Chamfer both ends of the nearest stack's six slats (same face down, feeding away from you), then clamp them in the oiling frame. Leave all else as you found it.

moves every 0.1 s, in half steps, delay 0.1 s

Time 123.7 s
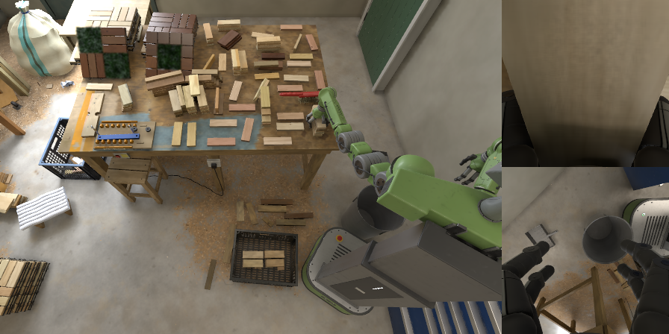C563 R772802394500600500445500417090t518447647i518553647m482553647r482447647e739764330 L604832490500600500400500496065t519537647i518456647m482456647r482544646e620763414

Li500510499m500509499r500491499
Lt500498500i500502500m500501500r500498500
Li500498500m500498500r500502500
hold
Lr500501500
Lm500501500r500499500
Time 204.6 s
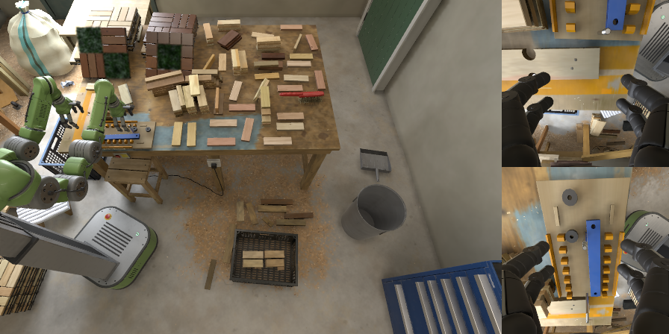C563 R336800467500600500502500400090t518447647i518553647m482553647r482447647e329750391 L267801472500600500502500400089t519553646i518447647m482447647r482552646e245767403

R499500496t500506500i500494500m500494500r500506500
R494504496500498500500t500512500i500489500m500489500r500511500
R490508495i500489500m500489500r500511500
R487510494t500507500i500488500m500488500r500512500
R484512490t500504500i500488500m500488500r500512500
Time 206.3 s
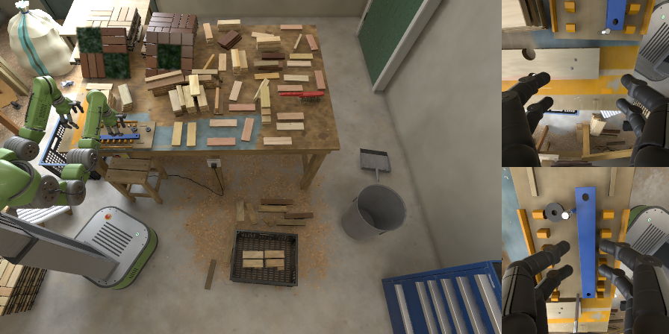C563 R322813462500600500505500400036t518473646i518526646m482526646r482474646e323759385 L267801472500600500502500400089t519553646i518447647m482447647r482552646e245767403

R485514492e494510496 Le499488498
R489510493
R494504496501500502500
R497502497
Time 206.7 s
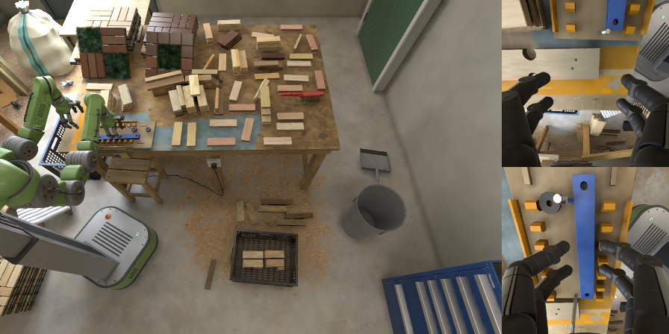C563 R319815461500600500506500400037t518473646i518526646m482526646r482474646e322761384 L267801472500600500502500400089t519553646i518447647m482447647r482552646e245765403

hold
hold
hold
R501504497t500498500i500503500m500503500r500497500 L491498497
R501512497 L478498497
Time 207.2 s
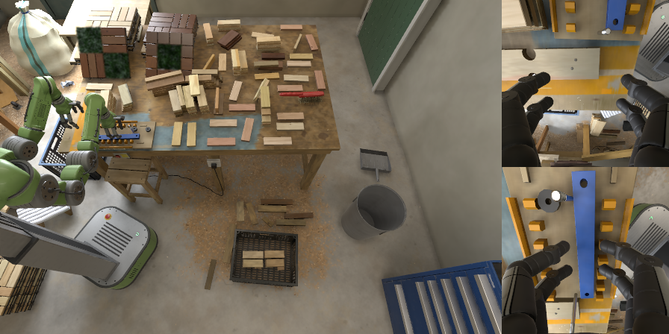C563 R319816461500600500506500400037t518473646i518526646m482526646r482474646e322761384 L267801472500600500502500400089t519553646i518447647m482447647r482552646e245765402

R501522497i500502500m500502500r500498500 L466498499
R499528498 L461498498
R499532498 L463498497
R499530498 L472498497
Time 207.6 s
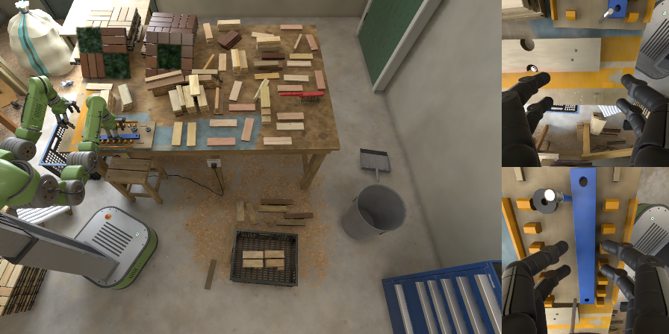C563 R319821461500600500506500400041t518471646i518529647m482529647r482471647e322763384 L260802472500600500502500400089t519553646i518447647m482447647r482552646e243765401

R501526496 L484498497
R501520497t500502500i500497500m500497500r500503500
R501512497t500508500i500492500m500492500r500508500
Rt500511500i500488500m500489500r500512500
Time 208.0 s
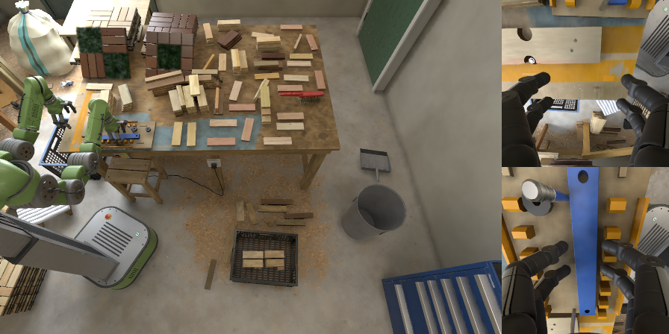C563 R319825461500600500506500400041t518472646i518529646m482528646r482471647e322764384 L257801472500600500502500400089t519553646i518447647m482447647r482552646e242765400

Rt500503500i500498500m500498500r500502500
Rt500506498i500489497m500488497r500511497
Rt500515493i500474489m500474489r500524489
Rt500525488i500462480m500462480r500536480
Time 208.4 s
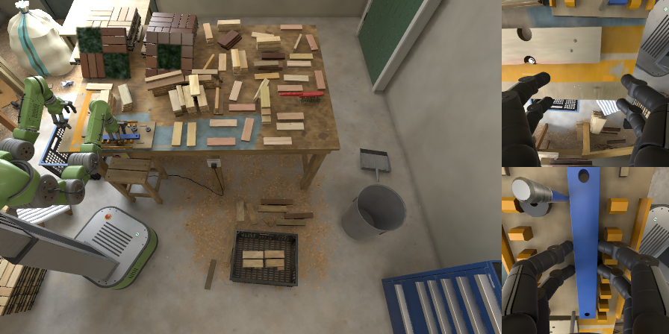C563 R319827461500600500506500400028t518479646i518523647m482523647r482479646e322764384 L257801472500600500502500400089t519553646i518447647m482447647r482552646e242765400

Rt500525488i500463480m500463480r500536480
Rr500535481
Rr500534482
Rt500523489
hold
R499494498
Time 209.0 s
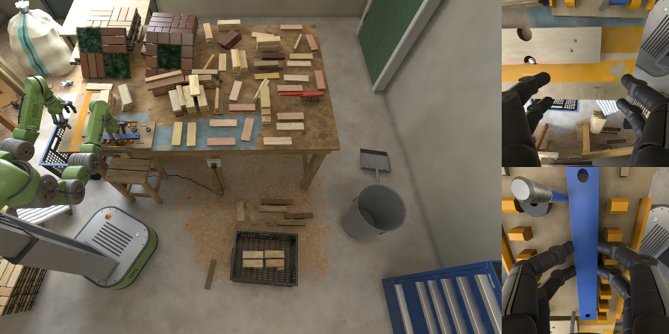C563 R319827461500600500506500400023t518481645i518520646m482521646r482481645e322765383 L257801472500600500502500400089t519553646i518447647m482447647r482552646e242765400

R499484498
R499468498
R501448496t500518493i500471487m500471487r500527488
R501428497t500516494i500474489m500474489r500524490
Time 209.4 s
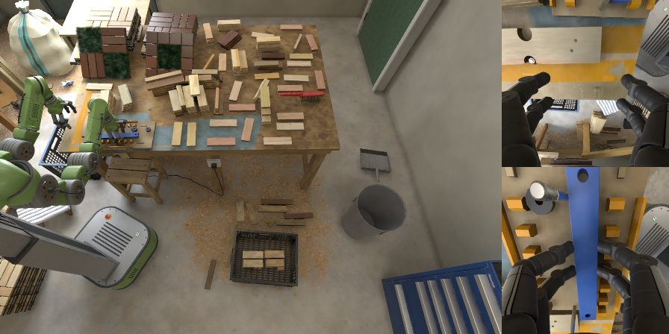C563 R319822461500600500506500400023t518481645i518520646m482521646r482481645e322764384 L257802472500600500502500400089t519553646i518447647m482447647r482552646e242765400

R501418497t500517493i500472487m500472487r500526488
R501418497t500520492i500468485m500469485r500530486
R507426496497510499500t500523490i500465482m500465482r500533483
R515438495497522499500t500524489i500464481m500464481r500535482
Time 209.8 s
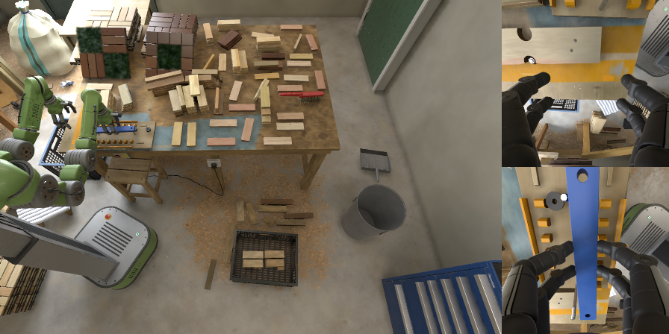C563 R319806461500600501505501400023t518481645i518520646m482521646r482481645e322758384 L257801472500600500502500400089t519553646i518447647m482447647r482552646e242765400

R528458491500544500500 L501498497
R542476486500564500500
R551490483500580500500
R556496484500588500500
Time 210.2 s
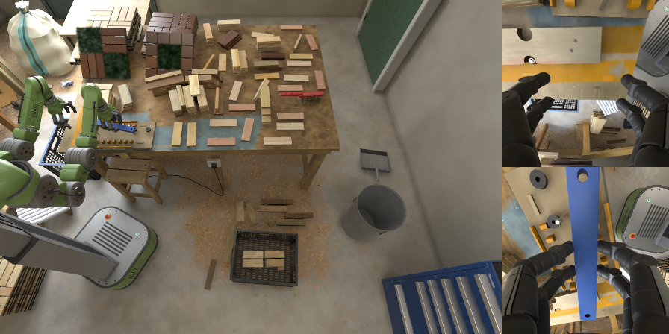C563 R326799459500600500470500405023t518481645i518520646m482521646r482481645e324755384 L257801472500600500502500400089t519553646i518447647m482447647r482552646e242765400

R556500484500592500500
R555498482500592500500
R555498482500590500500
R555502482500588500500
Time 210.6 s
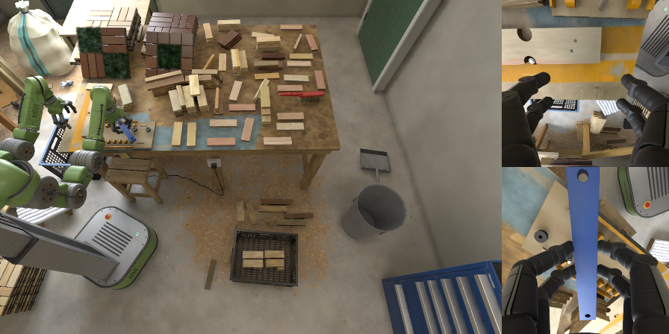C563 R337799456500600500418500443023t518481645i518520646m482521646r482481645e329758383 L257801472500600500502500400089t519553646i518447647m482447647r482552646e242765400

R548512486498578501500
R540524487498564501500
R525542492500540500500
R515558493502522499500
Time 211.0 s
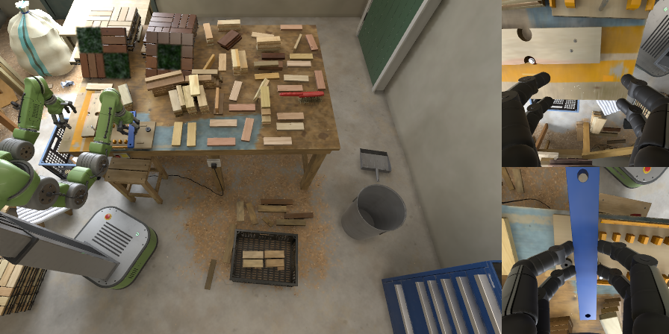C563 R346802454500600500400500491023t518481645i518520646m482521646r482481645e333762382 L257801472500600500502500400089t519553646i518447647m482447647r482552646e242765400

R505570496500510500500
R501574497
R499570498
R499562496
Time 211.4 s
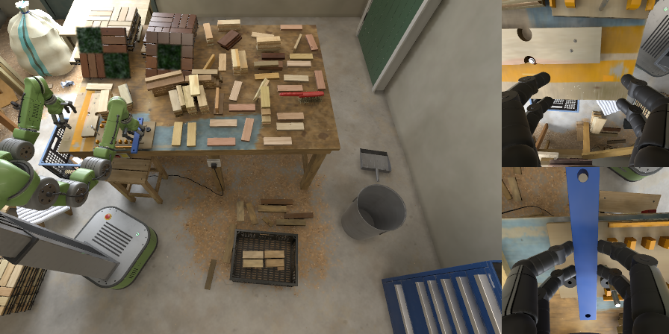C563 R347819454499600499400499498023t518481645i518520646m482521646r482481645e334771380 L257801472500600500502500400089t519553646i518447647m482447647r482552646e242765400

R499540498
R499520498
R501506497
R501502497502500499500t500518493i500471487m500471487r500527488
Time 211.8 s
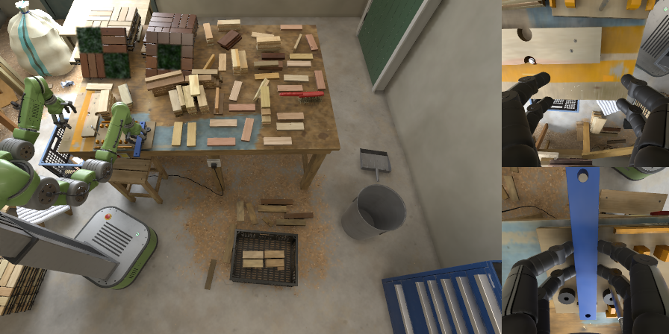C563 R347825454500600499400500498023t518481645i518520646m482521646r482481645e333772379 L257801472500600500502500400089t519553646i518447647m482447647r482552646e242765400

Rt500516494i500474489m500474489r500524490
R499498498
Rt500512495i500480492m500480492r500519493 L502498499t500494500i500503500m500503500r500497500
Rt500504499i500493498m500493498r500507498 L512500498500502500500t500489500i500508500m500508500r500491500
Rt500499500i500501500m500501500r500500499 L525500498500506500500t500487500i500512500m500512500r500488500
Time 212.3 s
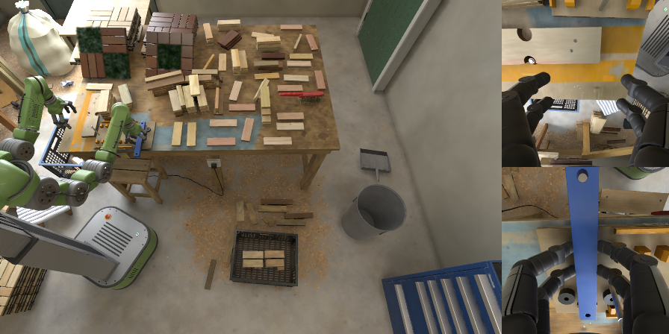C563 R347825454500600500400500498024t518480645i518520646m482521646r482481646e333773378 L257801472500600500502500400088t519552646i518448647m482448647r482552646e242765401

Ri500501500m500501500r500499500 L549500501500510500500t500492500i500512500m500512500r500488500e516492511
Rt500499500i500502500m500501500r500499500e501498502 L573500503500514500500t500496500i500512500m500512500r500488500e523482513
R501496497t500498500i500502500m500502500r500499500e501502502 L594502503502518499500t500498500i500512500m500512500r500488500e531478517
R501490497t500495500i500505500m500505500r500494500e501502504 L606504503502520499500t500494500i500512500m500512500r500488500e539488523
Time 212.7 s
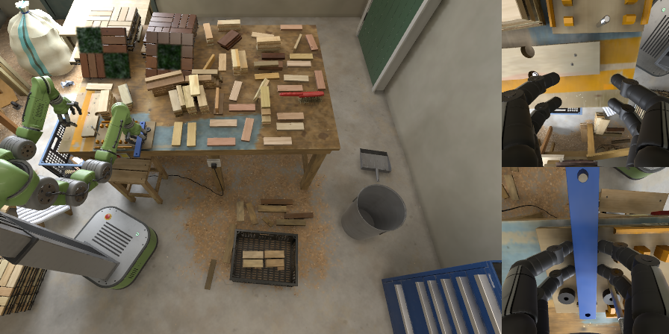C563 R347825454500600500400500498028t518478646i518523646m482523646r482478646e333772378 L266802472500600499496499400062t519539647i518461647m482461647r482539646e245763402

R505472496t500494500i500505500m500506500r500493500e504494507 L611502504502522499500t500488500i500505500m500505500r500495500e546494531
R514456498m500504500e508484510 L611502506502522499500i500505500m500505500r500496500e551496534
R537448498e520476515 L611502504499522498500t500494499i500512498m500512498r500489498e554494535
R563448498t500499501r500499501 L613502503499522498500t500499500i500502500m500502500r500498500e557490534
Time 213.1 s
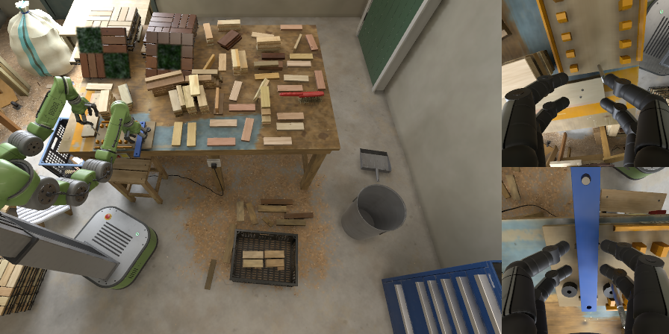C563 R349820454500600500400500498039t518472646i518528646m482528646r482472646e334772379 L289803474499600500481500402043t519529647i518471647m482470647r482529647e254761408

R584450500 L611502504501522497500t500494499i500507498m500507498r500493498e562488534
R595452500i500501500 L611502506501522497500t500499501i500496501m500496501r500504501e564486534
R590456500 L609504504501522497500e565480531
R578462500 L602508504501520497500e564480527
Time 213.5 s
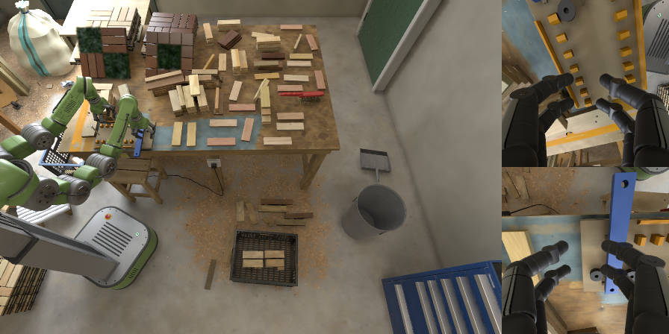C563 R364810454500600500400500498041t518471647i518528646m482528646r482471647e341766382 L312804475499600499466499406031t519524646i518477646m482477646r482523645e267758415

R554472499e530468513 L585520504501518497500e554490522
R533482498 L562534503501514497500
R514490498 L534544501
L512550498
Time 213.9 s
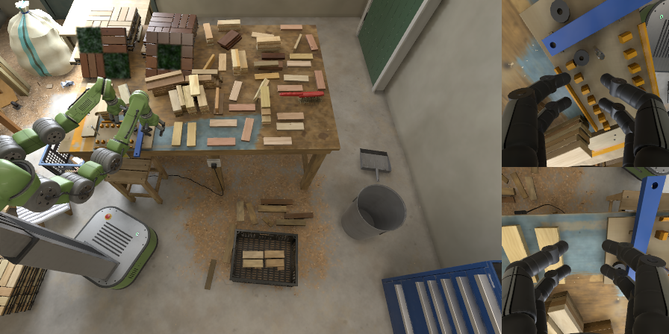C563 R377804454499600500400499498041t518471647i518529646m482528646r482471647e348760385 L330808476499600499454499411037t519526647i518474647m482473647r482527647e278755420

L502542499501502497500
L500526500
L497510499502500499500
L497502499
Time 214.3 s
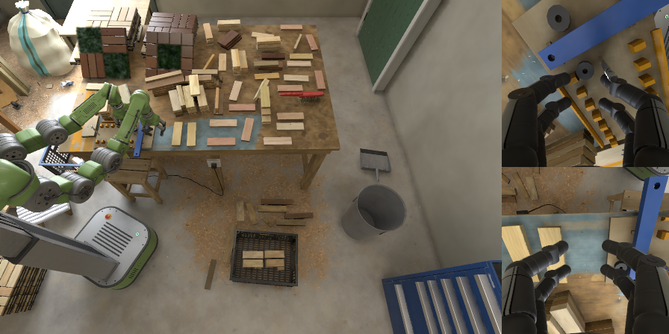C563 R378804454500600500400500498041t518471647i518529646m482528646r482471647e348759385 L332817476500600500453500412037t519526647i518473647m482473647r482527647e279758420

hold
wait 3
R497496499 L496498499
hold
R497498499
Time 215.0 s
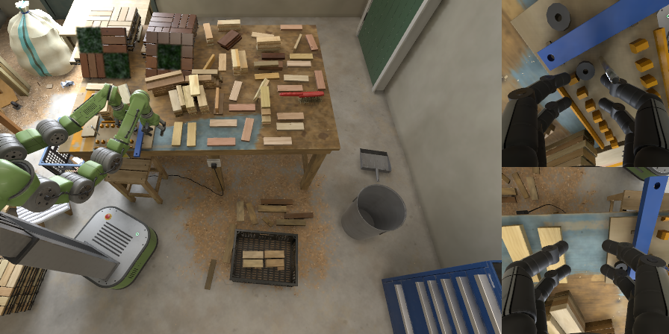C563 R378804454500600500400500498041t518471647i518529646m482528646r482471647e348759385 L332817476500600500453500412037t519526647i518473647m482473647r482527647e279758420

hold
R497498499
hold
L497502499
L497506499
L497514499
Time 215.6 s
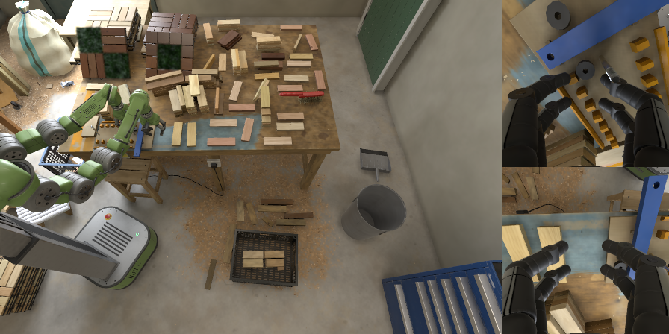C563 R377804455500600500400500498041t518471647i518529646m482528646r482471647e348759385 L332818477500600500453500412037t519526647i518473647m482473647r482527647e279758420

L497522499
L497528497
L499528498
L499526496
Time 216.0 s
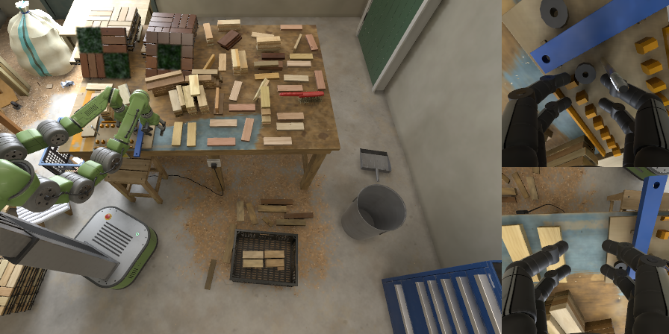C563 R377804455500600500400500498041t518471647i518529646m482528646r482471647e348759385 L332823477500600500453500412037t519526647i518473647m482473647r482527647e279760420

L497518499
L497510499
hold
hold
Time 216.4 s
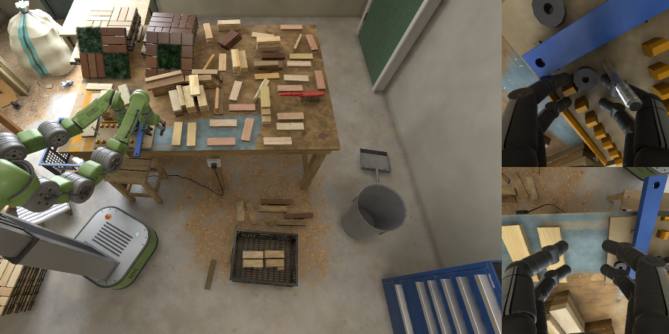C563 R377804455500600500400500498041t518471647i518529646m482528646r482471647e348759385 L332826477500600500453500412037t519526647i518473647m482473647r482527647e279761420

hold
Lt500494500i500505500m500505500r500495500
hold
Li500505500m500506500r500495500
Lt500497499i500504499m500504499r500497499
L497496499t500493497i500510497m500509497r500491497
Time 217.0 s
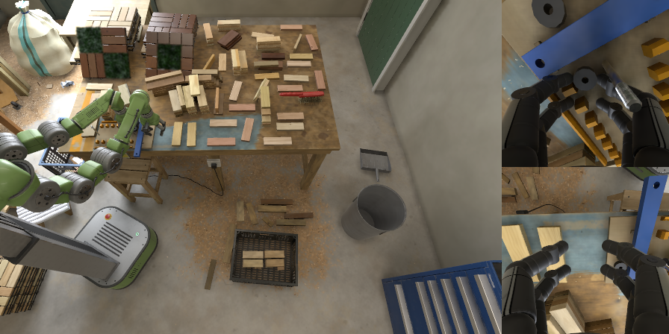C563 R377804455500600500400500498041t518471647i518529646m482528646r482471647e348759385 L332826477500600500453500412028t519521647i518477647m482478647r482523647e279761420

L497492497t500499500i500503500m500502500r500498500
L497476497t500501500i500503500
L497452497t500501501
L497430499i500504499
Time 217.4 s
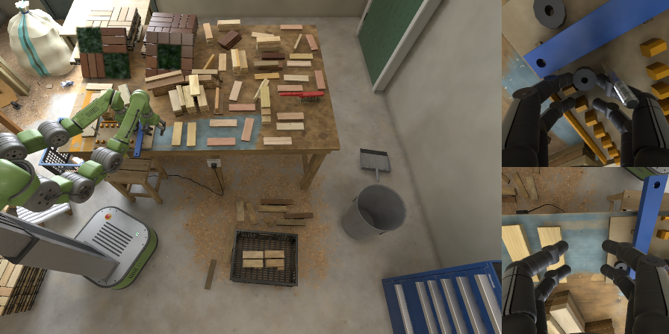C563 R377804455500600500400500498041t518471647i518529646m482528646r482471647e348759385 L332823476500600500453500412026t519520647i518479647m482480647r482519646e278760420

L497422499
L494424500
L483430499
L463446495t500498499
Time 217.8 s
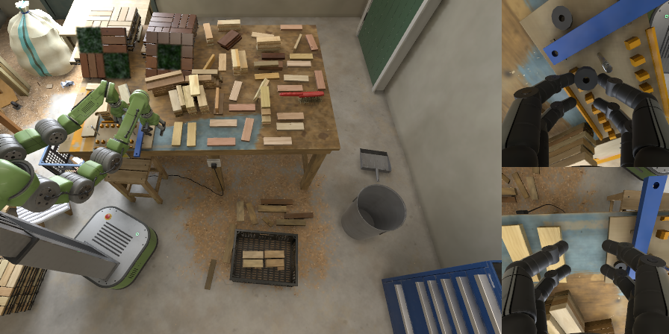C563 R377804455500600500400500498041t518471647i518529646m482528646r482471647e348759385 L331810477500600501453501412026t519521647i518480647m482480647r482519646e278757420

L436464496498498501500
L412482495
L398492496498496501500t500498499i500503499
Re501500504 L391500494e439512474
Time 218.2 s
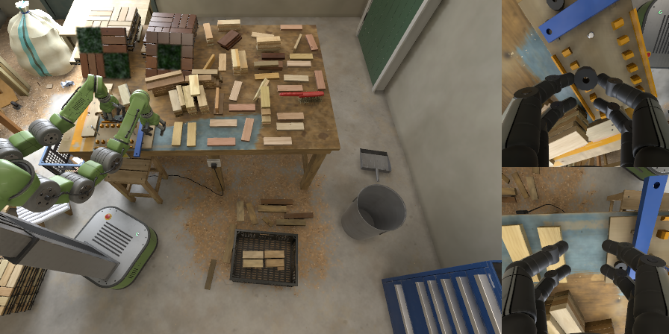C563 R377804455500600500400500498041t518471647i518529646m482528646r482471647e348759385 L320802476500600500454500411026t519521647i518480647m482480647r482519646e271757418

Re501502504 L389502494501496502500e438508472
L389502494t500497499
L389500494499496503500
L389500494
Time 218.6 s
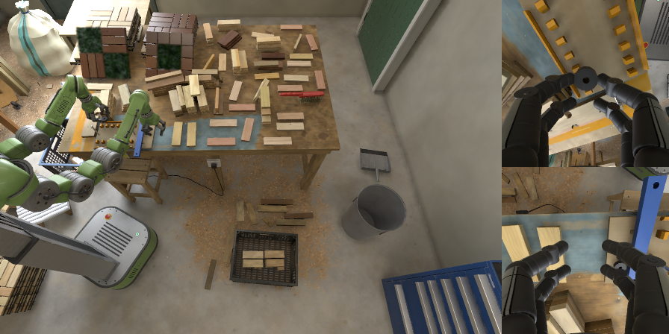C563 R377804455500600500400500498041t518471647i518529646m482528646r482471647e348760385 L298802475501600501456501410025t519521647i518480647m482480647r482519646e258760411

L389502494498496501500
L395506495
L408516495499498503500
L429530496499498503500
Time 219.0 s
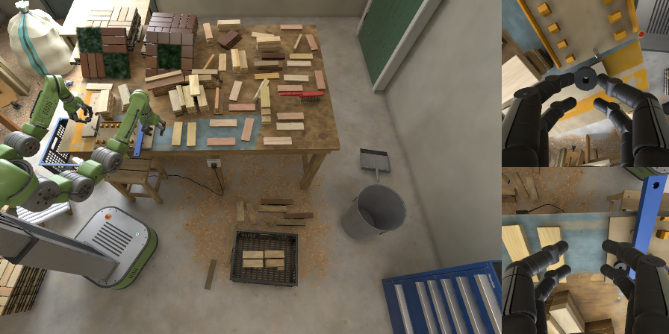C563 R377804455500600500400500498041t518471647i518529646m482528646r482471647e348760385 L276802474501600500458501409025t519521646i518480647m482480647r482519646e248761405

L453548497501498502500t500497499
L474564498
L489572499
L497572499t500497500e498530494
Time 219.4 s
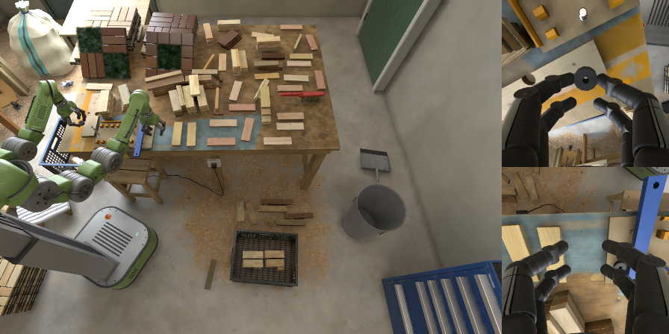C563 R377804455500600500400500498041t518471647i518529646m482528646r482471647e348760385 L265813474500600500459500409025t519520646i518480647m482480647r482519646e244769401

L499566496i500504499e498522494
L501550496
L499530498t499497499
L500512500
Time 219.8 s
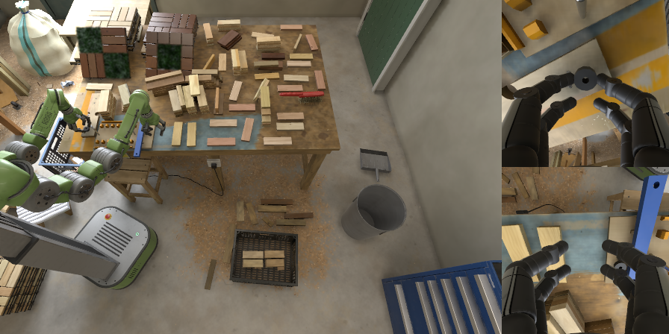C563 R377804455500600500400500498041t518471647i518529646m482528646r482471647e348760386 L265825474500600500459500409025t518520647i518480647m482480647r482519646e244772400

L499504498
Lt500497499
hold
Lt501497499
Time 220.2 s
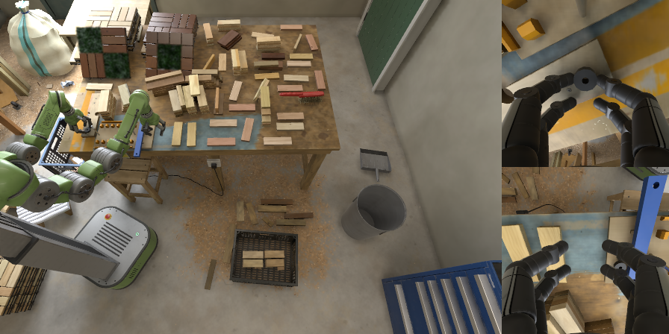C563 R377804455500600500400500498041t518471647i518529646m482528646r482471647e348760386 L265827474500600500459500409025t518520647i518479647m482480647r482519646e244773400

hold
hold
L501500497i500505499
hold
